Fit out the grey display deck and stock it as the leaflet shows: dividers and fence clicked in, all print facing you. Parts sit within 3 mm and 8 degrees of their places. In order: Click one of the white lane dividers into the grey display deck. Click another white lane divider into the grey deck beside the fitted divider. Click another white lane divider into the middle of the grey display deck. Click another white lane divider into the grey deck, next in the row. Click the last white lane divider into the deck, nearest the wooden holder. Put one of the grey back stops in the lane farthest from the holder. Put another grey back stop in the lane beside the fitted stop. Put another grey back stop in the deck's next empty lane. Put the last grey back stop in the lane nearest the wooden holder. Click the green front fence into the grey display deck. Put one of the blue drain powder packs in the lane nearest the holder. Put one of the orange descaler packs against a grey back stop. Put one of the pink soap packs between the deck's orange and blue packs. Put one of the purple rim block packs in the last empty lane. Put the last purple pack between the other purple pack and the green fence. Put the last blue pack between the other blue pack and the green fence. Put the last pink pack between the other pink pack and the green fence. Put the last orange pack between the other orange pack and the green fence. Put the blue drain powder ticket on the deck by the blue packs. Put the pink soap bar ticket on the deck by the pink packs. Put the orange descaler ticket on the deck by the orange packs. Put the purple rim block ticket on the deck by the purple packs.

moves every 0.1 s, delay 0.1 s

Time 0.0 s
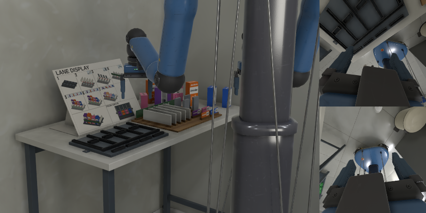C515 R588613743500600500600500504094e613578671 L476614727500600500600500504094e506581657

hold
L505503507
L512507518
L517510525
L518510527
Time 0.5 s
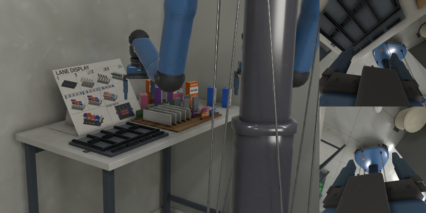C515 R588613743500600500600500504094e613578671 L480617734500600500600500504094e506580661

L513507518
L505502507
hold
hold
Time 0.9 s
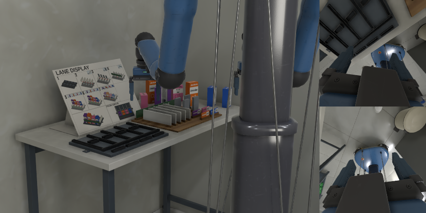C515 R588614744500600500600500504094e613578671 L483619739500600500600500504094e507579664

R500499499
L500500500
B501500502
B502499508
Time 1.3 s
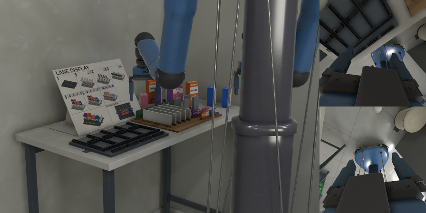C515 R588613743500600500600500504094e613578671 L483619738500600500600500505094e507579664

B504497516
B507496524
B509496531
B510495538
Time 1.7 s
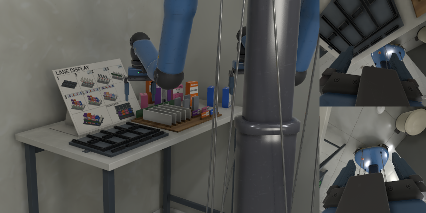C515 R581613747500600500599500511094e610578677 L476618735500600500599500512094e505579662

B512493545
B515492552
B517492558
B517492563
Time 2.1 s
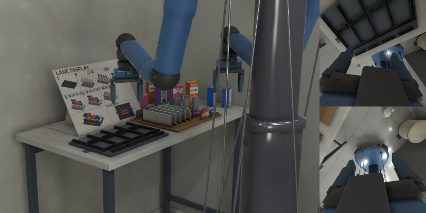C515 R563613754500600500596500527094e604578689 L462618725500600500596500527094e502579658

B518491568
B520490572
B522490575
B522490577
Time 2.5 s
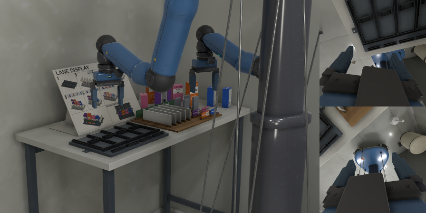C515 R537613758500600500588500548094e591578704 L444618707500600500588500548094e498579651

B522489579
B522489580
B523489580
B523490580
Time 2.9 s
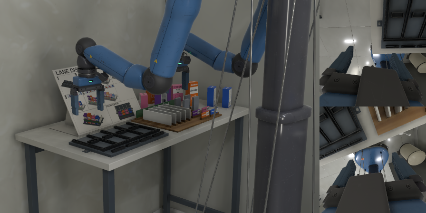C515 R511613757500600500576500566094e578578714 L432619688500600500575500566094e496579645

B522490579
B521490577
B520490573
B519490570
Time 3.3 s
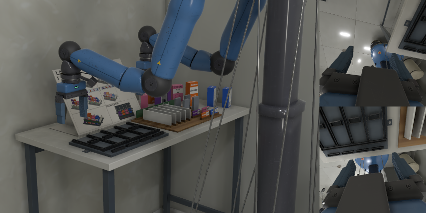C515 R480614747500600500555500583094e553578724 L422619659500600500555500584094e496579634

B518491566
B517492561
B516492555
B514493549
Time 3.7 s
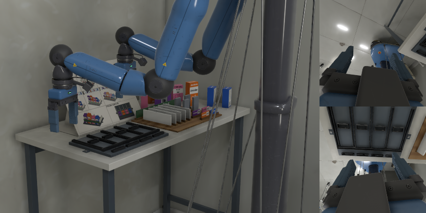C515 R460613735500600500538500592094e536578727 L420619638500600500538500592094e498579628

B512494542
B509495535
B507496528
B505497521
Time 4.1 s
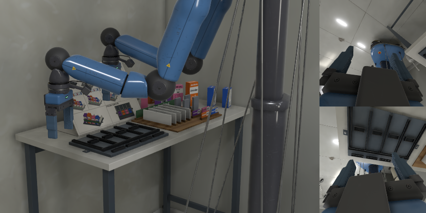C515 R450614727500600500528500596094e528578727 L421619626500600500528500596094e499579625

B504498513
hold
hold
hold
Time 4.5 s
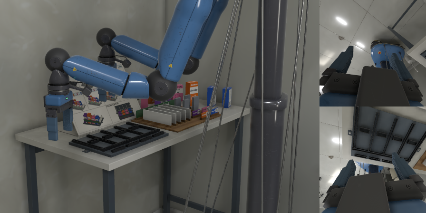C515 R447614725500600500525500597094e524578727 L421619623500600500525500597094e499579623

hold
R508502509500502500460
R517506521500504500460
R526510532500505500460
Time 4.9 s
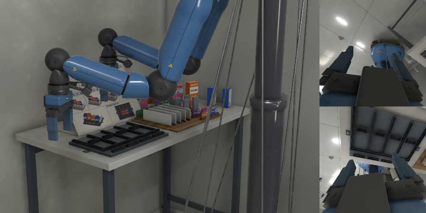C515 R450614727500600500527500596094e525578727 L421619623500600500525500597094e499579623

R532513540500507500460
R535514543500508500460
R536514544500508500462
R535514544501508500500
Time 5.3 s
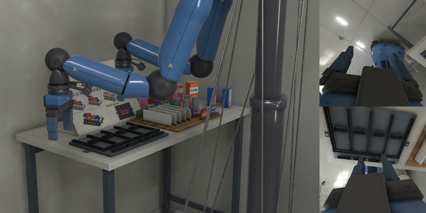C515 R466621748500600499539501592030e541582731 L421619623500600500525500597094e499579623

R535514544501509500500
R535515544501509500500
R536515545501508499500
R535515545501508499500
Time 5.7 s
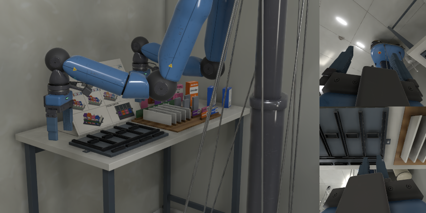C515 R480627765499600499549501587020e549583731 L421619623500600500525500597094e499579623

R535517544501508500500
R532518540501508500500
R528519535501507499500
R519520525501505499500
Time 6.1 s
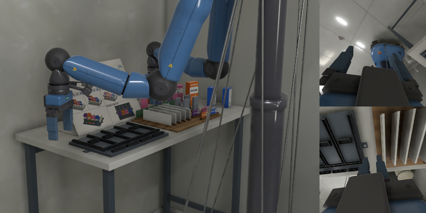C515 R496635786500600500560501580020e553583731 L422619623500600500525500597094e499579623

R511520515
R505515507501501500500
R502509502
R500504500
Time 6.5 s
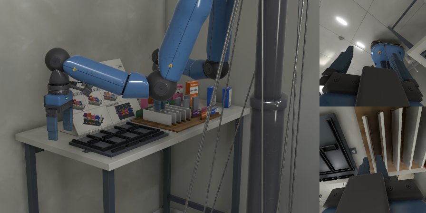C515 R499642790500600500563500578020e553583731 L421619623500600500525500597094e499579623

R500501500
R500500500500500500500
hold
R500501500
R499511500
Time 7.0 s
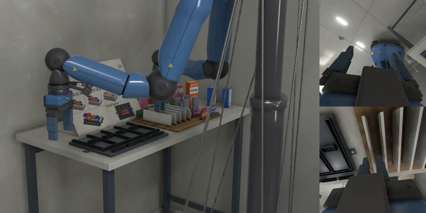C515 R499643790500600500563500578020e553583731 L421619623500600500525500597094e499579623

R499521500
R499519500
R500512500500500500480
R500506500
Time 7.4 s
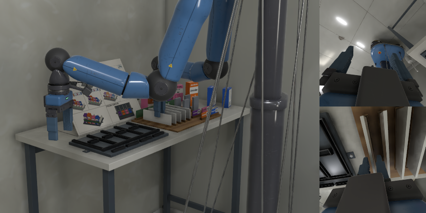C515 R498651790500600500563500578020e553583732 L421619623500600500525500597094e499579623

hold
hold
hold
hold
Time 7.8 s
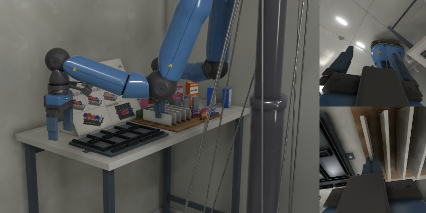C515 R498651790500600500563500578005e553583732 L421619623500600500525500597094e499579623

R500498500
R500489500
R500479499
R497477496
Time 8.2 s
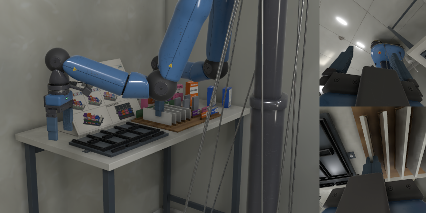C515 R498648790500600500563500578005e553583731 L421619623500600500525500597094e499579623

R493479491
R484483481
R475487472
R468490464
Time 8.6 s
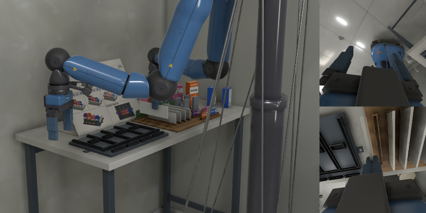C515 R493639783500600501563499578005e553583731 L422619623500600500525500597094e499579623

R464492458
R462494455
R461496455
R461496456
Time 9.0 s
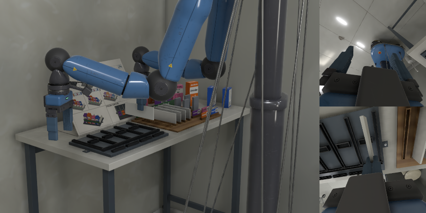C515 R477636765500600501563499578005e550583731 L421619623500600500525500597094e499579623

R461496456
R460497455
R460498455
R461498456
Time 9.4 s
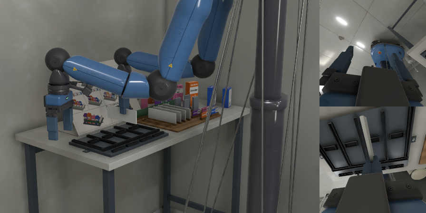C515 R458635742500600501563499578005e536581731 L421619623500600500525500597094e499579623

R461499455
R461500455
R461501457
R465504462
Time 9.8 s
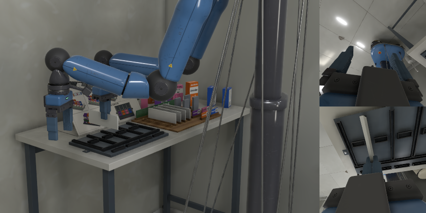C515 R443635724501600501563499578005e525578727 L421619623500600500525500597094e499579623

R471507467
R480512477499500501500
R488515487
R495514494
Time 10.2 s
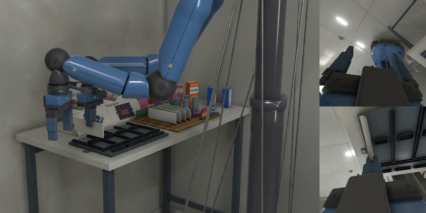C515 R431640711500600500563500578005e510571722 L421619623500600500525500597094e499579623

R498509499
R500504501
hold
R500500500
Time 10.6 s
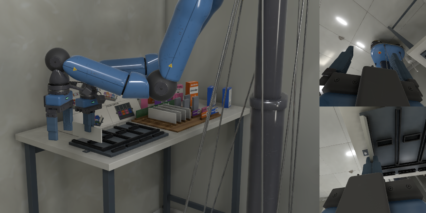C515 R431643711500600500563500578005e509570721 L421619623500600500525500597094e499579623

hold
R500501500
R501506500
R501512500501500500500
R500514500
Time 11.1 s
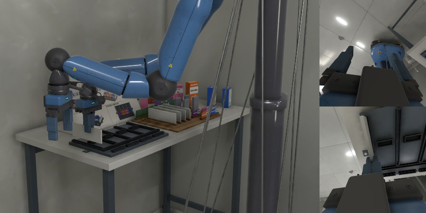C515 R431644711500600500563500578005e509570721 L421619623500600500525500597094e499579623

R500513500
R500512500
R500512500
R501509500
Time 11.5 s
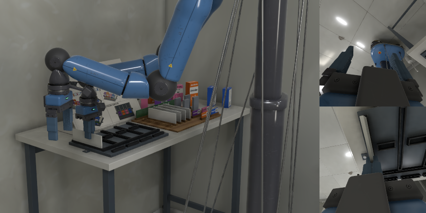C515 R431650711500600501563499578005e506568721 L422618623500600500525500597094e499579623

hold
hold
hold
R501503500
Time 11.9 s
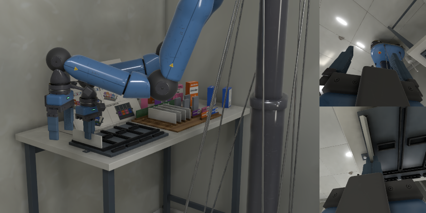C515 R431650711500600500563500578005e506568721 L422618623500600500525500597094e499579623

R501498500
R501496500
hold
hold
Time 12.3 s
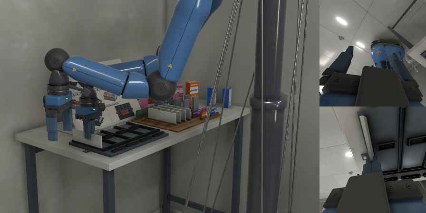C515 R431650711500600500563500578005e508569721 L421619623500600500525500597094e499579623

hold
R500496500500500500514
hold
hold
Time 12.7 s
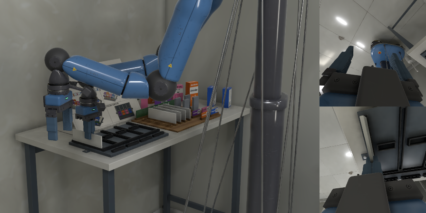C515 R431650711500600500563500578005e507569721 L421619623500600500525500597094e499579623

hold
R501497500
hold
R501499500
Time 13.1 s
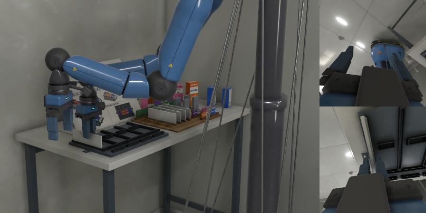C515 R431649711500600500563500578019e507569721 L422618623500600500525500597094e499579623

R500490500
R501481501
R504477504
R509479510
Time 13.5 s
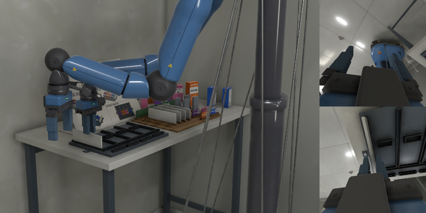C515 R431643711500600500563500578019e509570721 L421619623500600500525500597094e499579623

R519484520
R527489531
R534493540
R539495545
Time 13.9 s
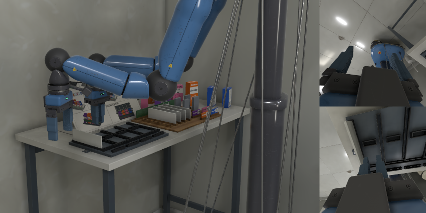C515 R442636724499600500563500578019e523577727 L421619623500600500525500597094e499579623

R541497546
R541498547
R541499547
R541500546
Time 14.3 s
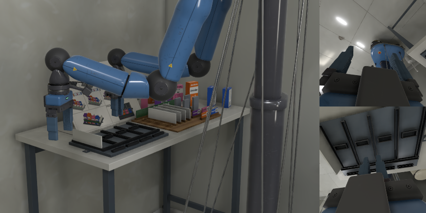C515 R460635745499600500563501578019e539582731 L421619623500600500525500597094e499579623

R541500546
R541500547
R541501548
R541501547
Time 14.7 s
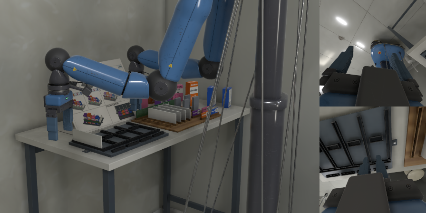C515 R478635766499600500563501578019e550583731 L421619623500600500525500597094e499579623

R541501547
R541503547
R539505545
R536507541
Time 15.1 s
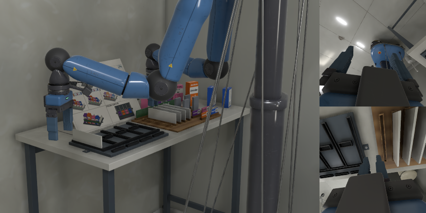C515 R495636786499600500563501578019e553583731 L421619623500600500525500597094e499579623

R527511531
R517514520
R509513511
R504509505
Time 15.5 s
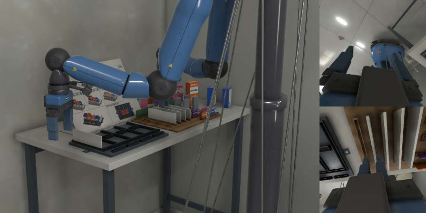C515 R503640796499600500563501578019e553583732 L421619623500600500525500597094e499579623

R501505501
hold
hold
hold
R500512500
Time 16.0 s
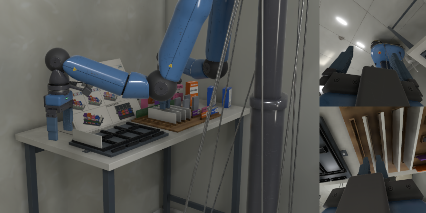C515 R504642797500600500563500578019e552583733 L421619623500600500525500597094e499579623

R500523500
R500521500
R500512500500500500481
R500505500
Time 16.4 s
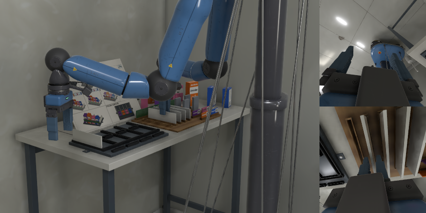C515 R504650797500600500563500578019e552583733 L421619623500600500525500597094e499579623

hold
hold
hold
hold
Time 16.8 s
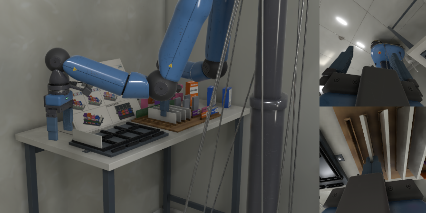C515 R504651797500600500563500578005e552583733 L421619623500600500525500597094e499579623

R500498500
R500489500
R499480499
R497477495
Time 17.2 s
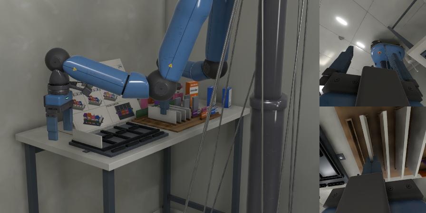C515 R504646797500600501563500578005e552583733 L421619623500600500525500597094e499579623

R493478490
R484482481
R474486472
R467490463
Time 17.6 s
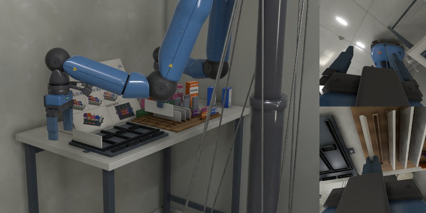C515 R497638788500600501563499578005e553583731 L422619623500600500525500597094e499579623

R462493457499500500500
R460495455
R460496455
R460496455
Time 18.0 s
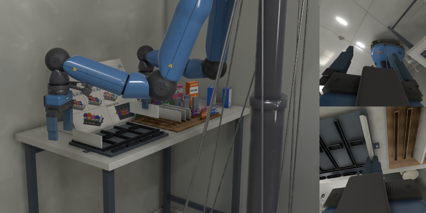C515 R480636768501600501563499578005e550583731 L421619623500600500525500597094e499579623

R460497455
R460497454
R460498454
R459499454
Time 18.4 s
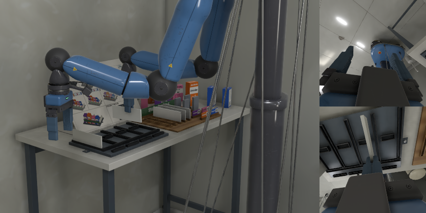C515 R462635748501600501563499578005e540582731 L421619623500600500525500597094e499579623

R460501455
R464504460
R470507467
R479512477
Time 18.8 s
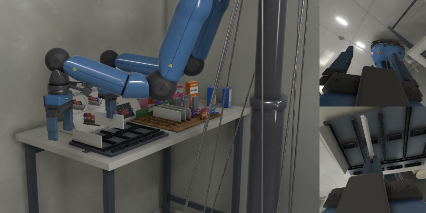C515 R447637730501600500563499578005e526579728 L421619623500600500525500597094e499579623

R488516486
R495514494
R498509498
R499505500
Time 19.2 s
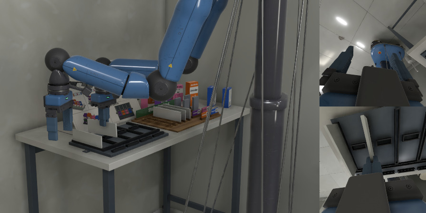C515 R443643726500600500563500578005e523577727 L421619623500600500525500597094e499579623

hold
hold
hold
R501499500503500503500
R501498500505500505500
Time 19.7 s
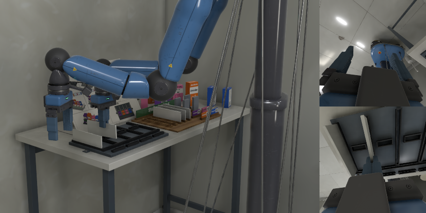C515 R443643726500600500563500578005e524578727 L421619623500600500525500597094e499579623

R501503500503500504500
R501509500
R501512500
R499512500
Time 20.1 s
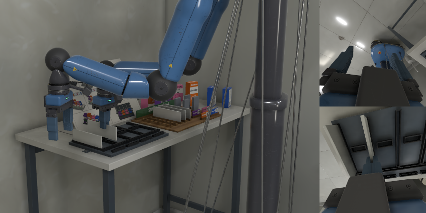C515 R444646726495600504563500578005e526578727 L422619623500600500525500597094e499579623

R499512500
R500512500
R501509500
hold
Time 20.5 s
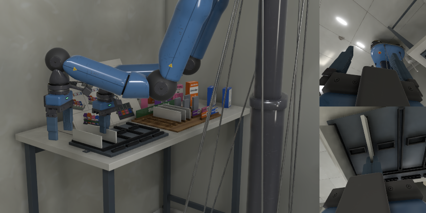C515 R443649726495600504563500578005e525578727 L422618623499600500525500597094e499579623

hold
hold
R501503500
R501498500
